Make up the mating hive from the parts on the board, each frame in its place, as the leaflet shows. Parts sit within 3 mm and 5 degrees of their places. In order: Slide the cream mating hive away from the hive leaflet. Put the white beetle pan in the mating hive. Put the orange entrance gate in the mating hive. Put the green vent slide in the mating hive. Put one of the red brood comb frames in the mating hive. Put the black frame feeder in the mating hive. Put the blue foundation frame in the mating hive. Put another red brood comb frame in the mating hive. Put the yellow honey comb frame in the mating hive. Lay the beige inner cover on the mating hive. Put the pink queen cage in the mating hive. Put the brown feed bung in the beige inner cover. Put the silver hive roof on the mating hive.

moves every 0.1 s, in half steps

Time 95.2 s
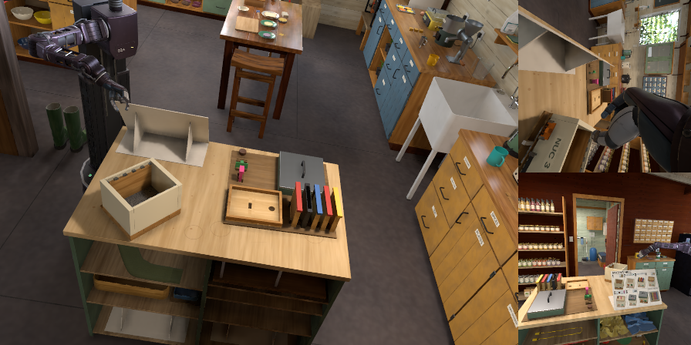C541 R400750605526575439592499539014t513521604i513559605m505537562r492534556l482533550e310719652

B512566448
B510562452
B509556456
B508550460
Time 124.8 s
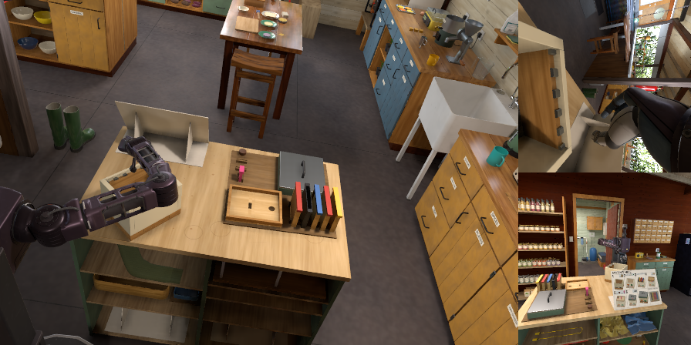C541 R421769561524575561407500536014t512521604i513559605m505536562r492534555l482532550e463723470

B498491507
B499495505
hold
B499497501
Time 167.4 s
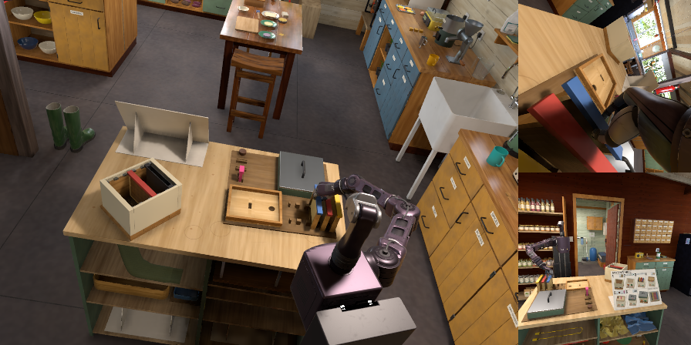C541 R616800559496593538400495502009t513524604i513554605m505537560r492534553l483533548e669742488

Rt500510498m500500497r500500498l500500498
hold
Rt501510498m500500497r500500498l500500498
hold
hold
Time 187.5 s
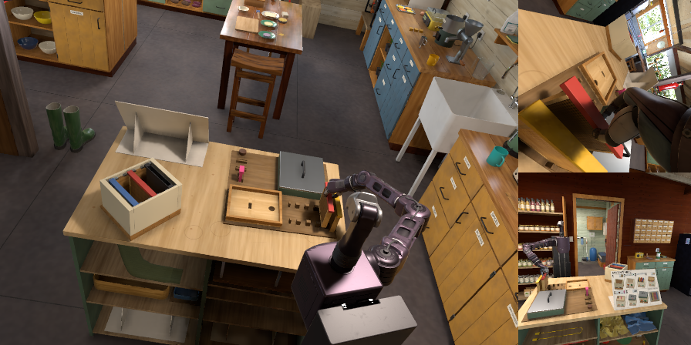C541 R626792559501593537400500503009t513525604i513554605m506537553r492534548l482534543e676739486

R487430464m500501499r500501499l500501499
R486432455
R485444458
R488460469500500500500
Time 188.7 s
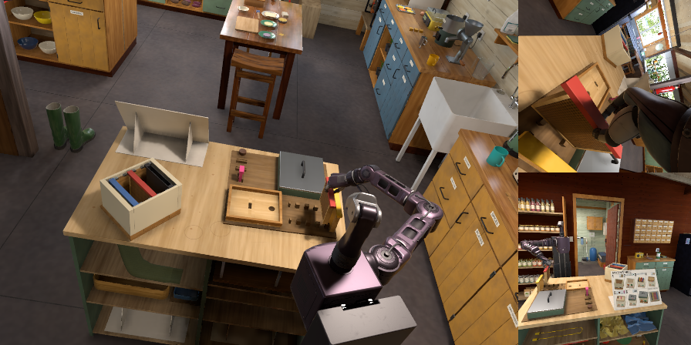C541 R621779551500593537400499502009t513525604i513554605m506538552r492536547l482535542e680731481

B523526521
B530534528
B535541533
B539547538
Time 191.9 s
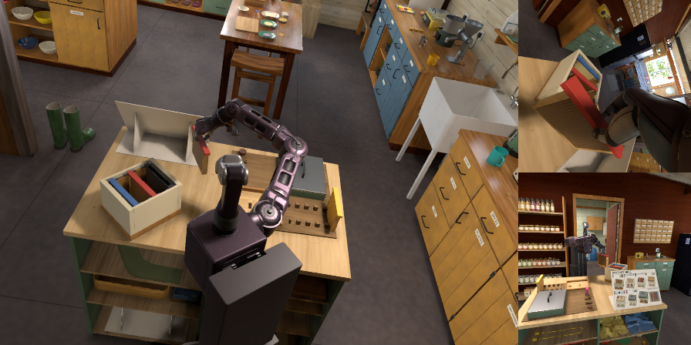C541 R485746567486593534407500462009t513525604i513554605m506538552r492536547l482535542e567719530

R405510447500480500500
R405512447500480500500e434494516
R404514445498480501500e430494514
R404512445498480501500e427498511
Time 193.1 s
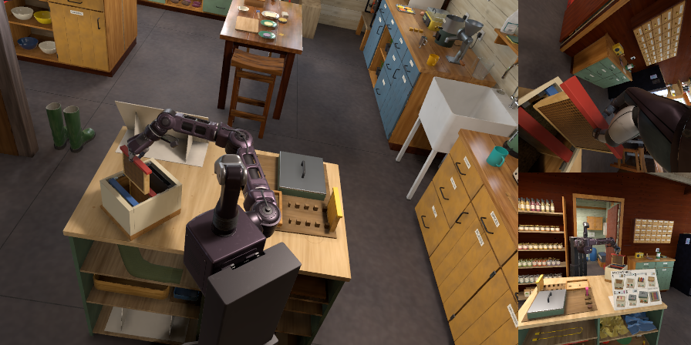C541 R428755535474593524429499429009t513525604i513554605m506538552r492536547l482535542e520720531

R476502483501496502500
R492498493501498502500
hold
hold
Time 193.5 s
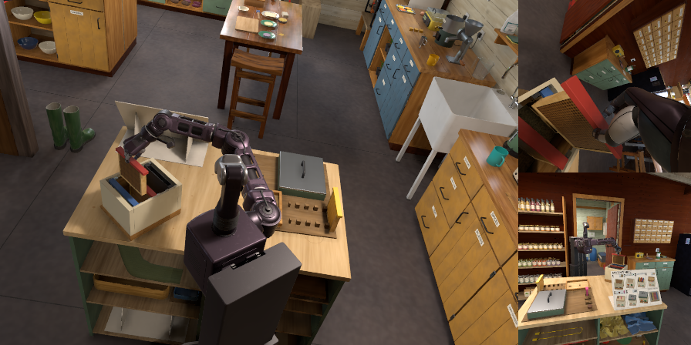C541 R426755534473593524430498428009t513525604i513554605m506538552r492536547l482535542e516720530

R499498496
hold
hold
R502500496
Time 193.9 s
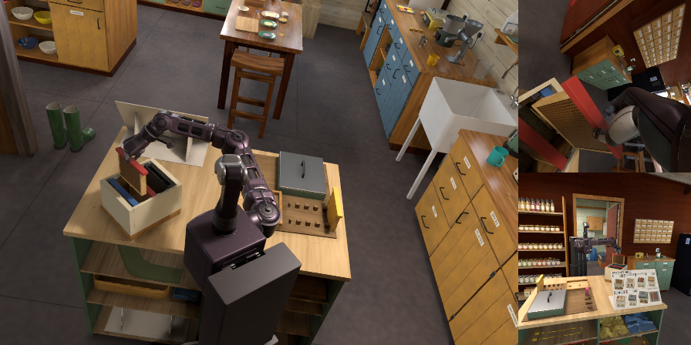C541 R426755534473593524430498428009t513525604i513554605m506538552r492536547l482535542e516720530

hold
hold
hold
R498518497
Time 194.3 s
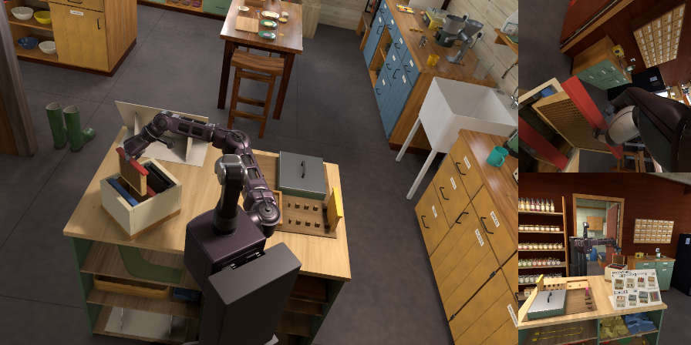C541 R426756534473593524430498428009t513525604i513554605m506538552r492536547l482535542e517721530

R496542498
R499570498
R499588498e501546504
R500598497e500546503
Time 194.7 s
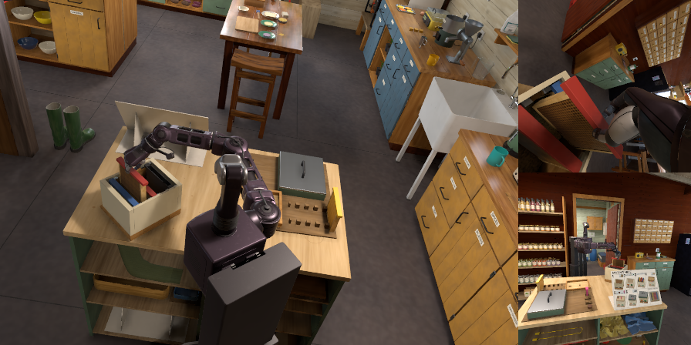C541 R426771535473593524430499428009t513525604i513554605m506538552r492536547l482535542e517728531

R499594496
R501574494
R500552497
R500526497
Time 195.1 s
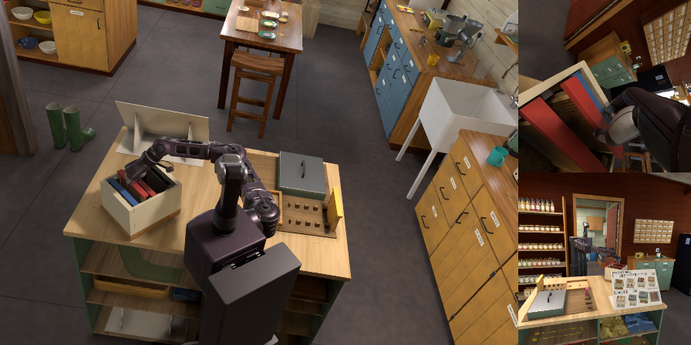C541 R426785535473593524430498428009t513525604i513554605m506538552r492536547l482535542e516736530

hold
hold
hold
hold
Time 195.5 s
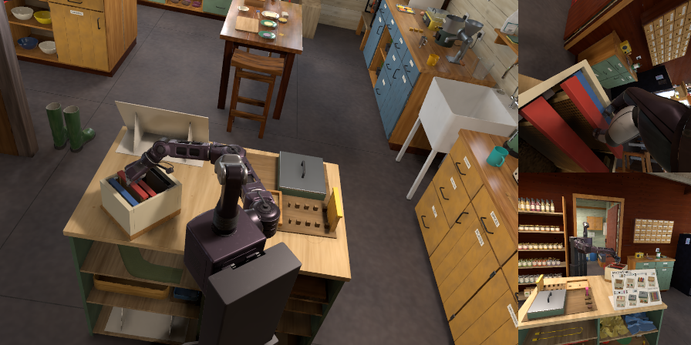C541 R426785534473593524430498428009t513525604i513554605m506538552r492536547l482535542e516737530

hold
hold
R502498499
hold
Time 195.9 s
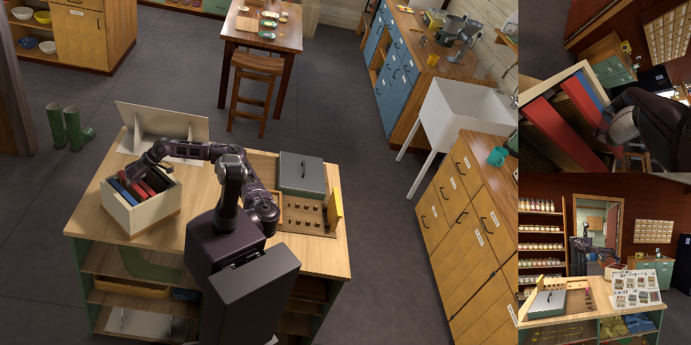C541 R426785535473593524430498428009t513525604i513554605m506538552r492536547l482535542e516737530

hold
hold
R499504496
R498510494500502500500
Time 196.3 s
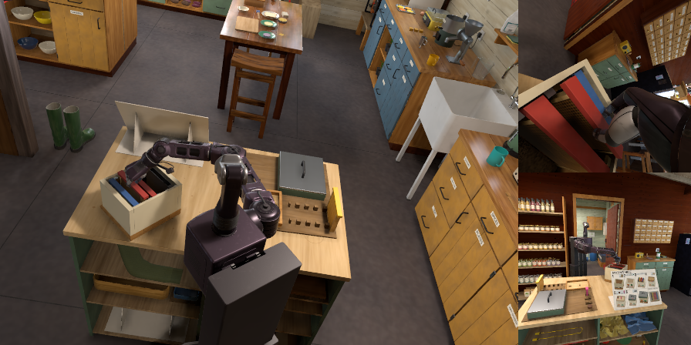C541 R426786535473593524430498428009t513525604i513554605m506538552r492536547l482535542e517737530

R498516494
R499516496
R500518497
R500516497
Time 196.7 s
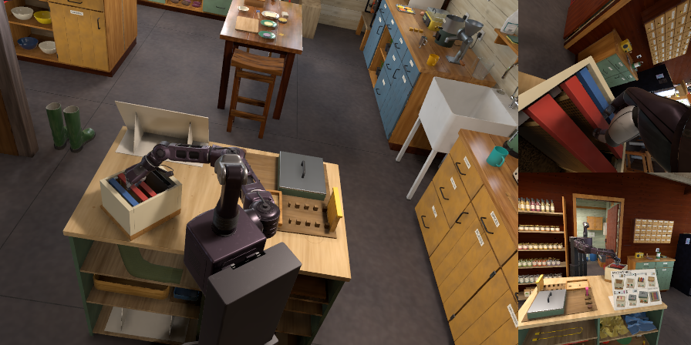C541 R426790534473593524430498429009t513525604i513554605m506538552r492536547l482535542e516739530

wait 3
R500498497t501505499i501494499
Rt501500500i500499500
Rt500498500i500502500
Rt500498500i500502500
R500500497
Rt500499500
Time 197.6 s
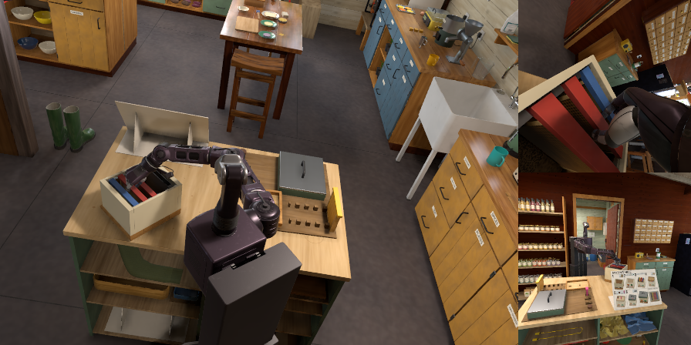C541 R426791534473593524430498429013t513522604i513557606m506538552r492536547l482535542e516740530

R499492496
R499474496
R502456493m500499502r500500501l500500501
R510444487m500498506r500499503l500499502e516460508
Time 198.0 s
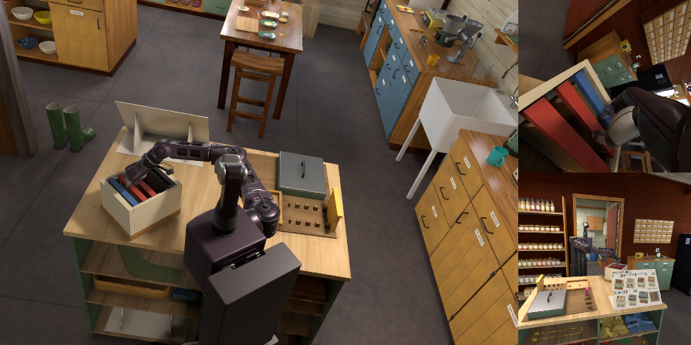C541 R426785534473593524430498429013t513522604i513557606m506538553r492535547l481535543e517738530

R515446483m500499507r500498506l501498505
R516454482m500499506l500499503
R512472486m499500505l500500502
R504486492t500499500m499500502r500500502l500500501
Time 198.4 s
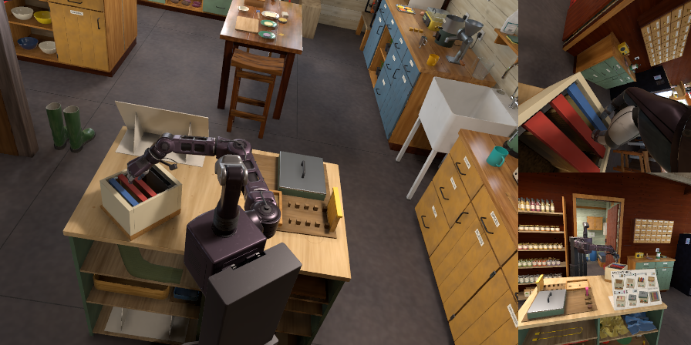C541 R429777531473593524430498429012t513522604i513557606m505536561r492533553l482533547e521731532

Rm500500502r500500502
Rl500500501
Rr500500502l500500501
Rl501500503 B499499499
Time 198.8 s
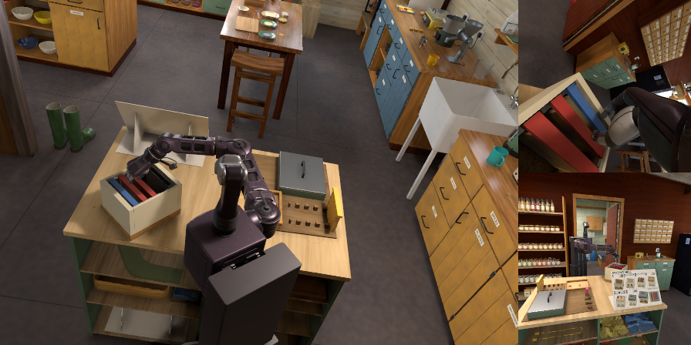C541 R429777531473593524430498429013t513521604i513557606m506536562r492533555l482533548e521731532

B495495495
B487487486
B477478475
B468470465
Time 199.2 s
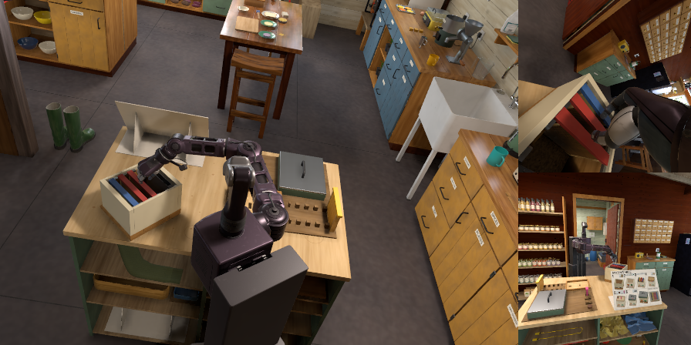C541 R442777534475593525426499432013t513521604i513557606m506536562r492533556l483533550e532731531

B460463457
R508496497500500500500 B455459452
B451456449
B451456449
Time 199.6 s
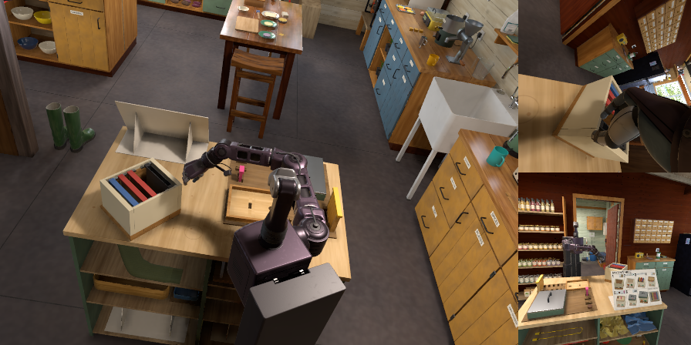C541 R485777537479593529418498443013t513521604i513557606m506536562r492533556l483533550e570731522

B453457450
B458461454
B464467461
B471473469
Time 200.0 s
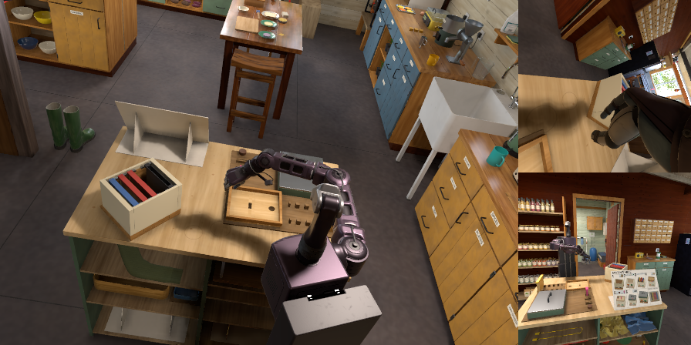C541 R519777535482593531412498453013t513521604i513557606m506536562r492533556l483533550e606731509

B481482479
B491491490
hold
hold
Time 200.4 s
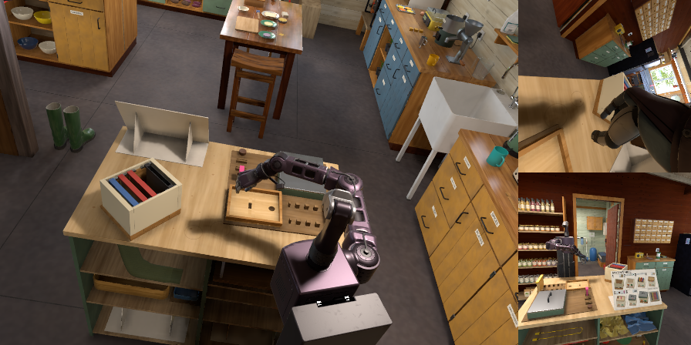C541 R530777534483593532410499456013t513521604i513557606m506536562r492533556l483533550e616731504

hold
hold
hold
hold
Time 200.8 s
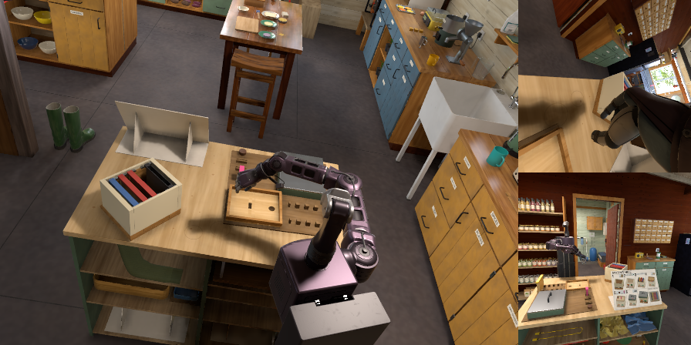C541 R530777534483593532410498456013t513521604i513557606m506536562r492533556l483533550e616731504

hold
hold
hold
hold
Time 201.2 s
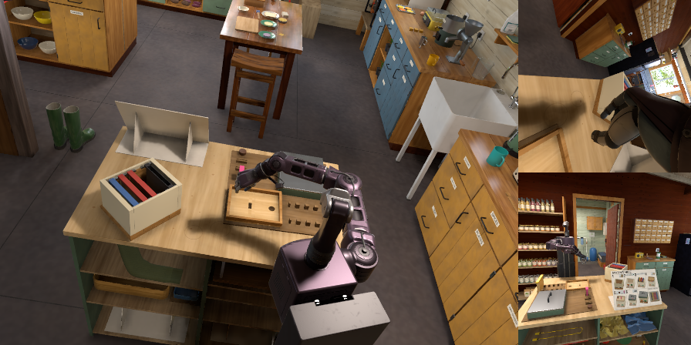C541 R530777534483593531410499456013t513521604i513557606m506536562r492533556l483533550e616731504

R521502501500502500500t500498500i499503500
R545504506503506500500
R574508511503510500500
R592510514504512499500
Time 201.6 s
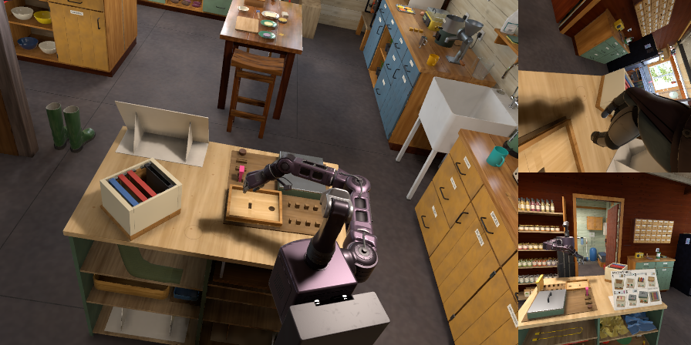C541 R540778536485593534408499461016t513519604i512560606m506536562r492533556l483533550e624731503

R603514516504514499500e587502478
R606514516506514501500e588500472
R605512517506514501500e584502468
R606514516503514500500e579506464
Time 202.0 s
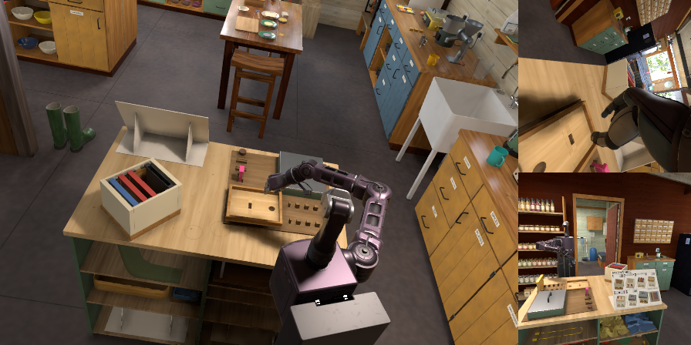C541 R562781541488591539405500470017t513519604i512560606m506536562r492533556l483533550e642732498

R608514518503514500500
R605514517504514499500
R605512517504514499500
R606512516504514499500
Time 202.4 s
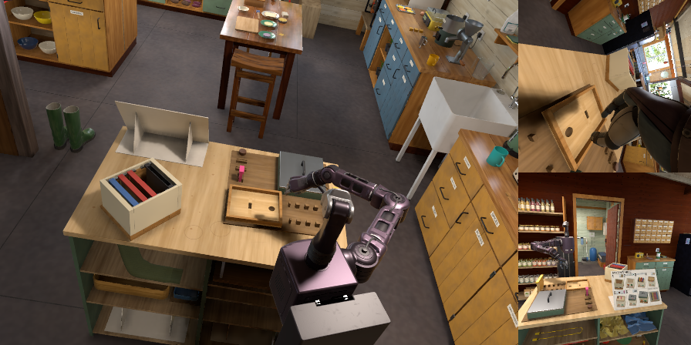C541 R584784545491590542402500480017t513519604i512560606m506536562r492533556l483533550e656734490

R606514516504514499500
R606512519506514501500e546502459
R606512519506514501500
R606512519504514499500
